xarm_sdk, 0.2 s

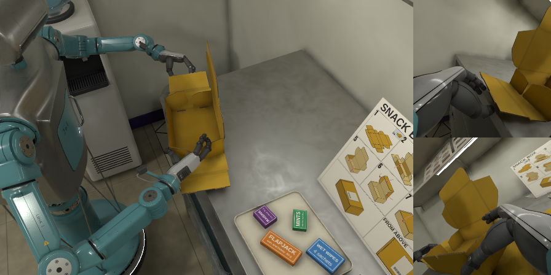R 511 -108 917, 8 98 -16, 97 -3 26, 96, tips 14 -20 119, 21 105 125, 4 106 125. L 523 269 872, 15 -83 -54, -99 -12 -10, 40, tips 15 -19 124, 21 -75 126, 4 -74 126. Base. Camera 546 -907 1788, 2 68 -73, 99 -12 -8
right.set_servo_cartesian([511.3, -108.0, 916.9, 122.0, -72.3, 144.9])
right.set_gripper_position(850)
right.move_thumb(13.6, -20.1, 119.2)
right.move_index(21.2, 104.7, 124.6)
right.move_middle(3.7, 106.3, 125.2)
left.set_servo_cartesian([523.1, 269.3, 871.5, -169.4, -56.6, -92.1])
left.set_gripper_position(355)
left.move_thumb(15.1, -19.3, 124.3)
left.move_index(21.3, -74.5, 125.8)
left.move_middle(4.2, -74.1, 125.8)
base.move(0.0, 0.0, 0.0)

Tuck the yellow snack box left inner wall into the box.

right.set_servo_cartesian([512.5, -108.5, 912.9, 125.5, -73.5, 141.0])
right.set_gripper_position(847)
right.move_thumb(14.6, -18.1, 119.2)
right.move_index(21.4, 106.3, 124.0)
right.move_middle(-0.6, 105.0, 125.3)
left.set_servo_cartesian([524.7, 253.2, 877.4, -173.1, -56.6, -90.0])
left.set_gripper_position(354)
left.move_thumb(15.0, -19.4, 124.6)
left.move_middle(4.2, -73.8, 125.7)
base.move(0.1, -0.2, 0.0)
